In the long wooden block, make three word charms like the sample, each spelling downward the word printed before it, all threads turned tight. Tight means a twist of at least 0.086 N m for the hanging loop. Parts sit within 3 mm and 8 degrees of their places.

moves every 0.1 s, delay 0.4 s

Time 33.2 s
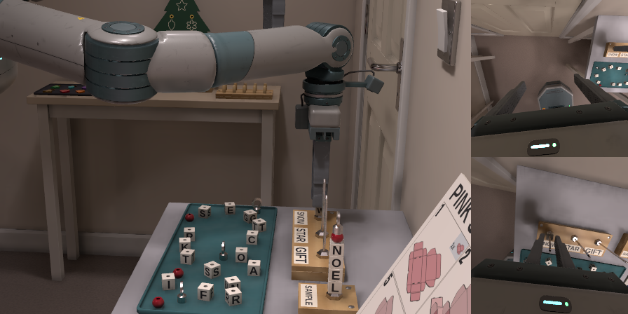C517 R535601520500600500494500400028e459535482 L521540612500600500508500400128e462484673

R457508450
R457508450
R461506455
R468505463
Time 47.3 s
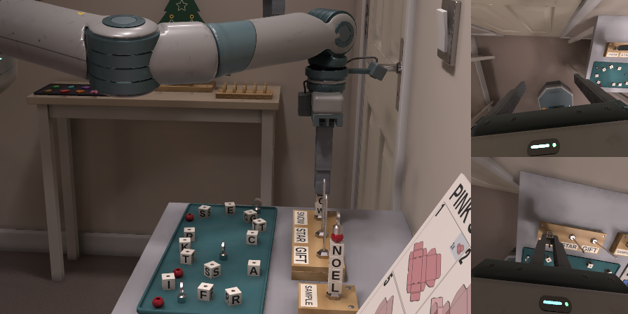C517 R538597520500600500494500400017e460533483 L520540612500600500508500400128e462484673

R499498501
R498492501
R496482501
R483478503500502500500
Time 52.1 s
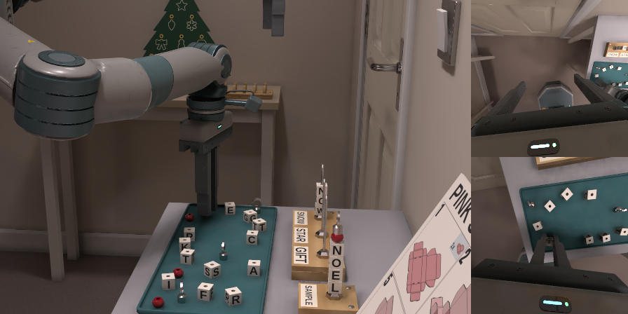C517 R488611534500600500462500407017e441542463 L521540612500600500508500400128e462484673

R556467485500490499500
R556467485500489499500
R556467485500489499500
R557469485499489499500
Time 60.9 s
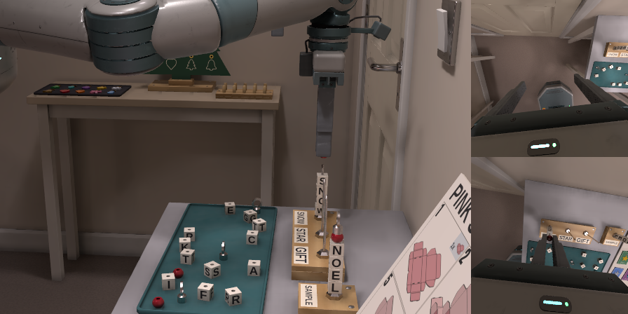C517 R537580520500600500491500400015e461525483 L520540612500600500508500400128e462484673

R499510501
R499511501
R499510501
R498510501
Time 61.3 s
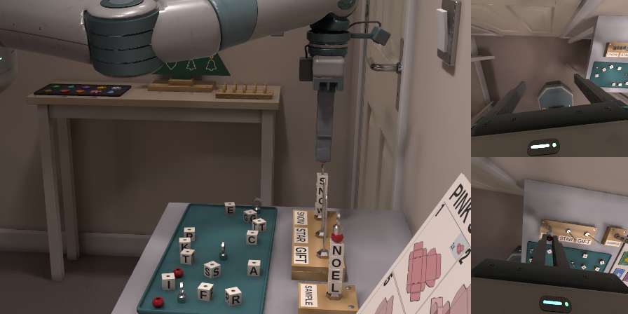C517 R537583520500600500491500400015e461526483 L520540612500600500508500400128e462484673

hold
hold
hold
R499500501500500500511
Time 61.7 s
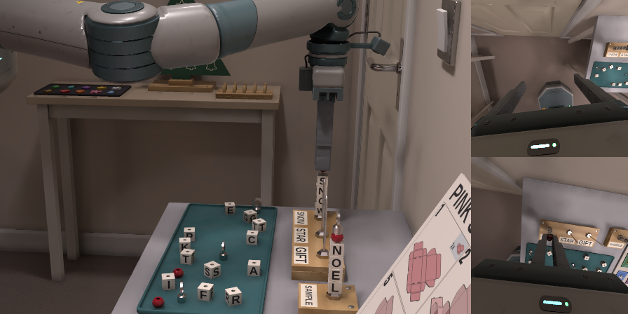C517 R537587520500600500491500400015e461528483 L520540612500600500508500400128e462484673

hold
hold
hold
R498496501
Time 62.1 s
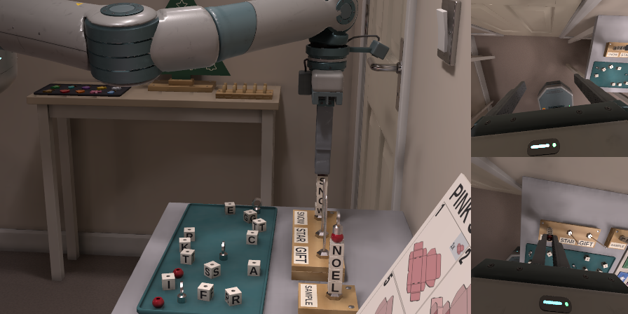C517 R537588520500600500491500400015e461529483 L520540612500600500508500400128e462484673

R497488501
R493480500499501500500
R478480495499506500500
R463486488500511500500
R458500471500518500500
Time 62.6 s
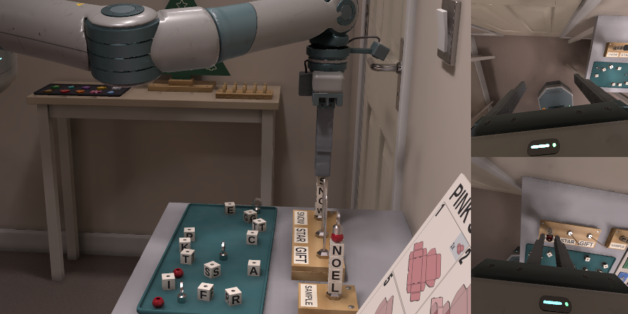C517 R537588520500600500491500400026e461529483 L521540612500600500508500400128e462484673

R462510457500522500500
R468517447500526500500
R472519444500527500500
R473519443500528500500
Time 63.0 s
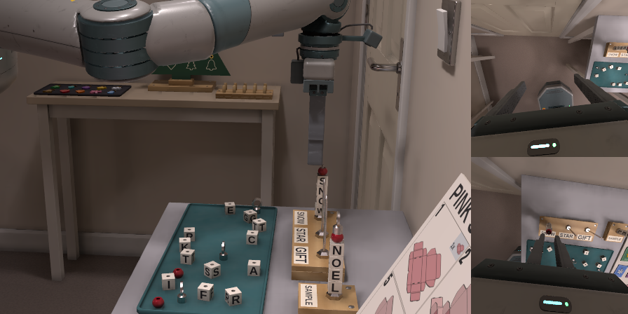C517 R532583519500600499486499401026e458527478 L521540612500600500508500400128e462484673

R473519442500527500500
R473519442500527500500e463501470
R473519442500527500500
R473519442500527500500
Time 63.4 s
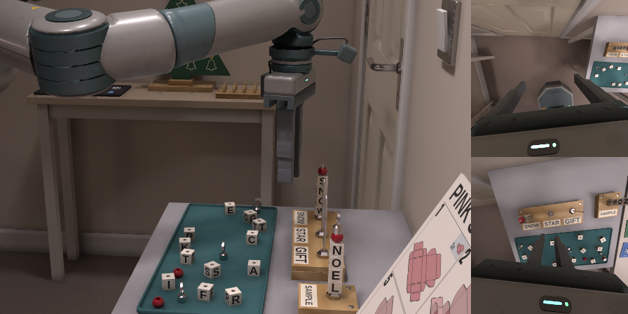C517 R521587503500600500460500408026e445529464 L520540612500600500508500400128e462484673

R473519443500527500500
R473519443500527500500
R474518446500526500500
R478515454500522500500
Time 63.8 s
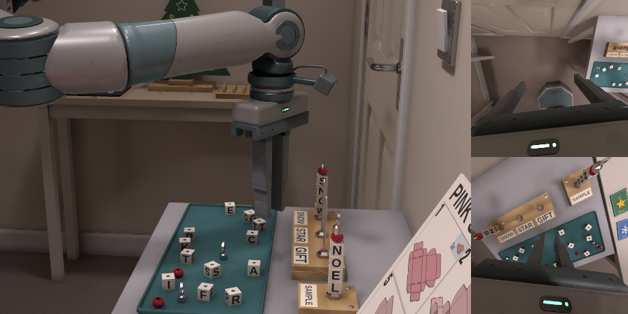C517 R512594484500600500434500425026e432530453 L520540612500600500508500400128e462484673

R484511466500516500500
R490505480500509500500
hold
R498499498
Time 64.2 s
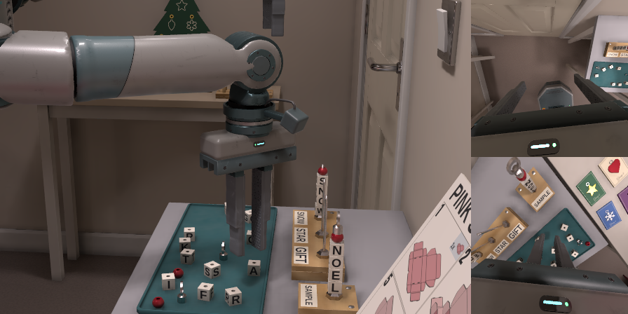C517 R504601465500600500414500449026e420530446 L520540612500600500508500400128e462484673

hold
hold
R499507501499501500503
R498514501
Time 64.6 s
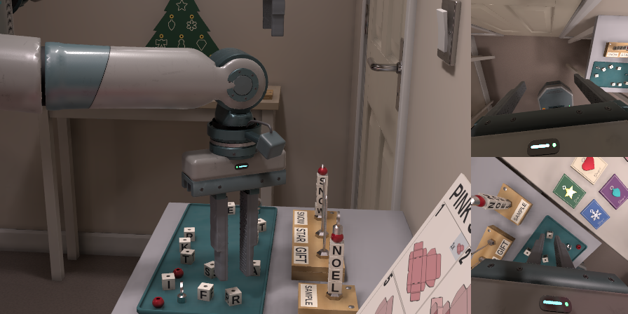C517 R500604456500600500408500462026e415530443 L520540612500600500508500400128e462484673

R498520501
R498520501
R499517501
R499512501
R499507500
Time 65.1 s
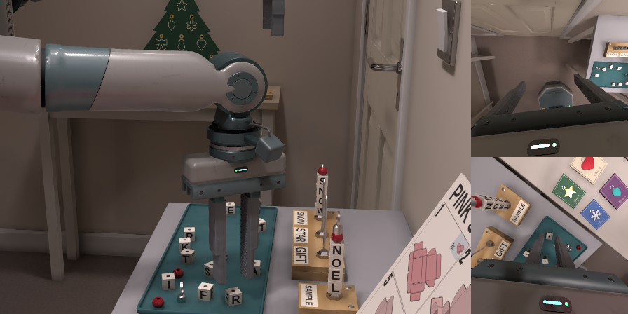C517 R499606456500600500407500463029e415530443 L520540612500600500508500400128e462484673

hold
hold
R499498501500500500471
R499498501
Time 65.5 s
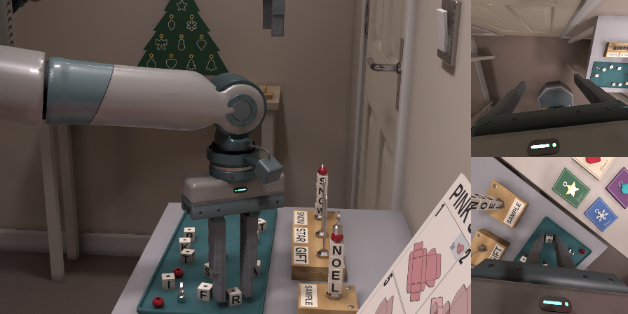C517 R499612456500600500407500463029e415532444 L520540612500600500508500400128e462484673

hold
hold
hold
hold
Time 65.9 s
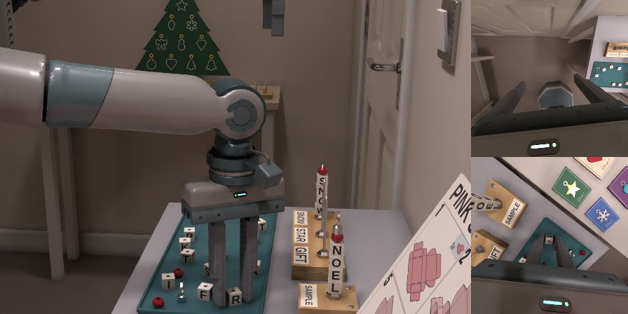C517 R499613456500600500407500463027e415533444 L520540612500600500508500400128e462484673

R502490504500498500500
R506481510500494500500
R516472523500484500500
R526468535500475500500
R534466545500469500500
R537464548500466500500
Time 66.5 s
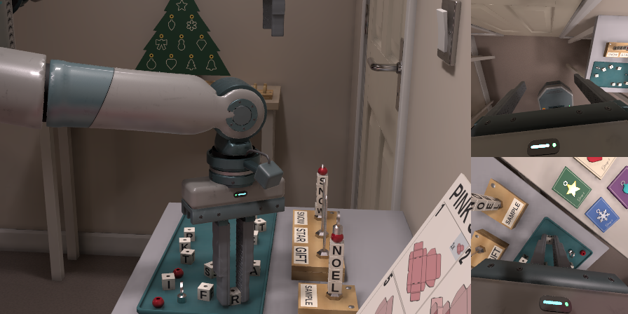C517 R499613456500600500407500462017e416533444 L520540612500600500508500400128e462484673

R537464550500465500500
R537463550500465500500e546489532
R537463550500465500500e548487536
R538463550500465500500
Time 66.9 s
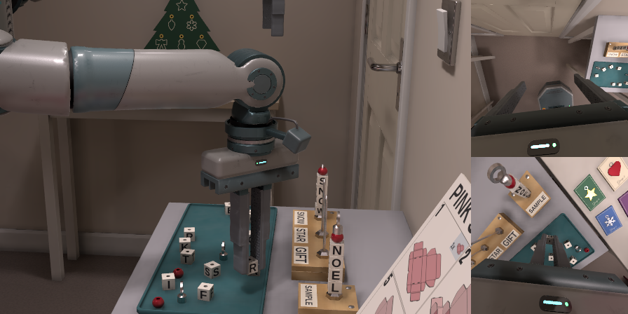C517 R507604465500600500418500442017e423532448 L520540612500600500508500400128e462484673

R538465550500465499500
R537469548499467499500
R531477541499472499500
R523485532500479499500
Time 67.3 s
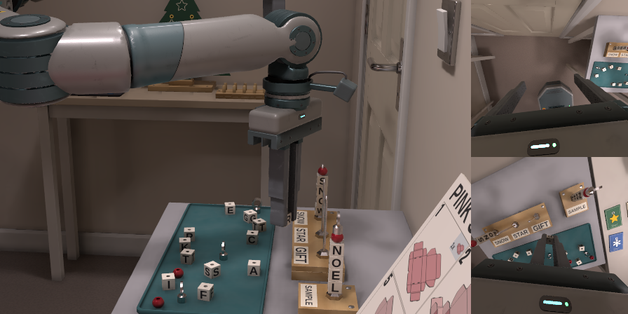C517 R518594479500600500443500418017e438529457 L521540612500600500508500400128e462484673

R513492519500487500500
hold
hold
R499499501
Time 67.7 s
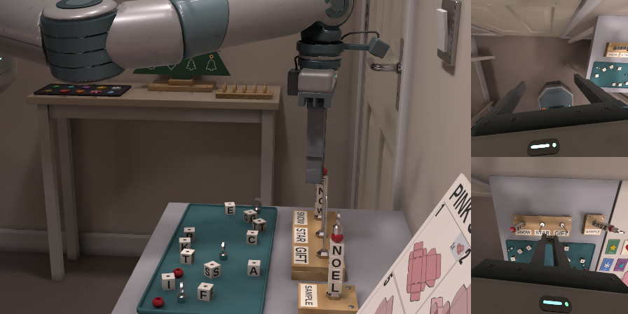C517 R532582497500600500483500401017e452525470 L521540612500600500508500400128e462484673

hold
hold
R499503502
R499507501
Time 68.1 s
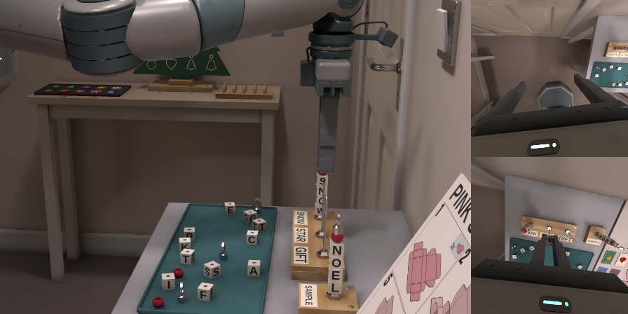C517 R536580501500600500494500400017e455524474 L520540612500600500508500400128e462484673

R499510501
R499512501
R499519501
R499527501
R499536501
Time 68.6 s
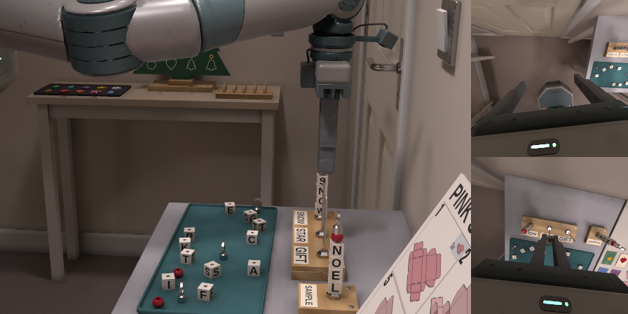C517 R536582501500600500494500400017e455524475 L520540612500600500508500400128e462484673

R499541501
R499541501
R499537501
R498528501
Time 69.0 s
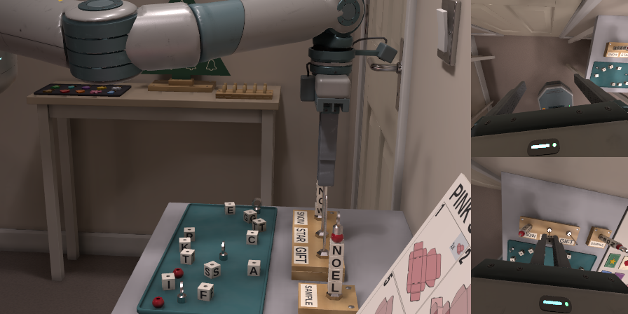C517 R536588501500600500494500400017e455527475 L520540612500600500508500400128e462484673

R498518500
R499509500
hold
hold
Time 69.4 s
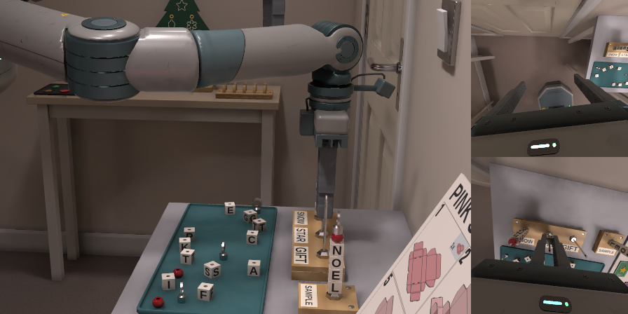C517 R536601501499600500494500400017e455533475 L521540612500600500508500400128e462484673

hold
R499500501500500500511
hold
hold
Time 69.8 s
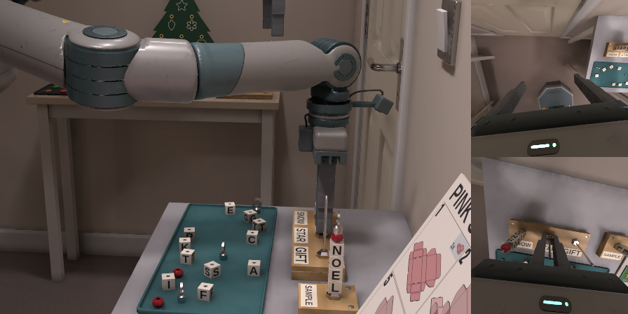C517 R536606501500600500494500400017e455536475 L520540612500600500508500400128e462484673

hold
R498496501
R496487501
R492479500
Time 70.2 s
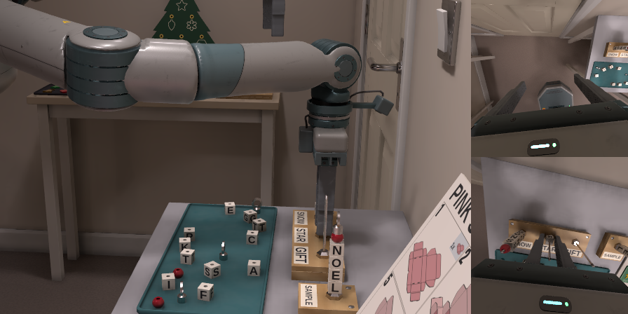C517 R536607501500600500494500400028e455536476 L521540612500600500508500400128e462484673

R476478496500501499500
R460484489
R450494475500502500500
R450502462500502501500
R453507454500503501500
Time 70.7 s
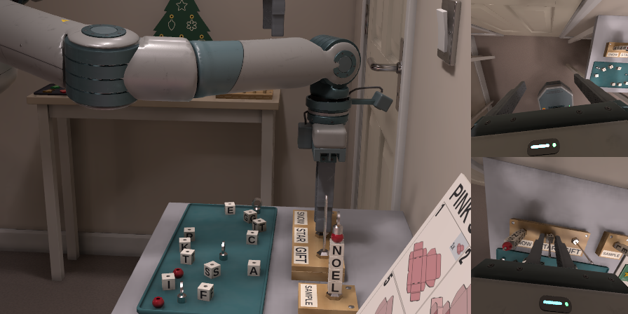C517 R535604501500600500494500400028e454535475 L521540612500600500508500400128e462484673

R456509452500503501500
R463507458
R471505467500502500500
R482502480
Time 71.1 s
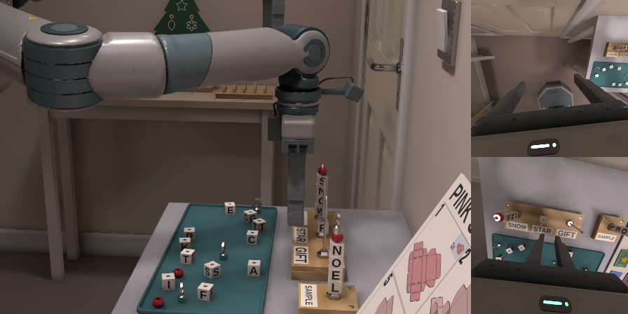C517 R522601495501600499492500400028e443533462 L520540612500600500508500400128e462484673

hold
hold
hold
hold
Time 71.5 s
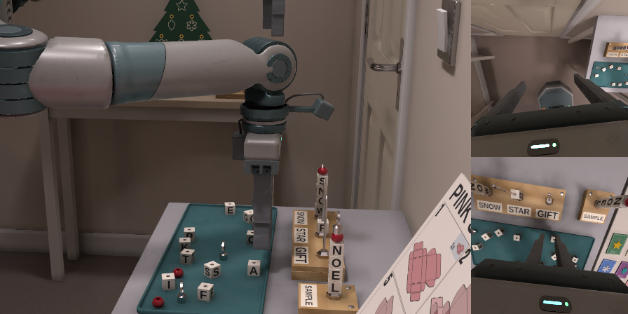C517 R509604480500600500490500401028e429532451 L520540612500600500508500400128e462484673

hold
R499506501
R499514501
R498520501
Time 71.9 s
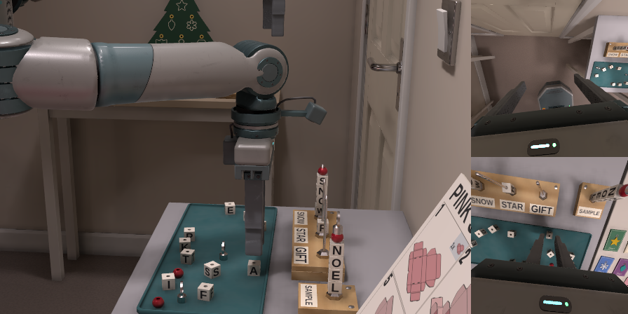C517 R507604478500600500489500401028e426532450 L521540612500600500508500400128e462484673

R499520501
R499517501500500500500
R499512501
R499507501
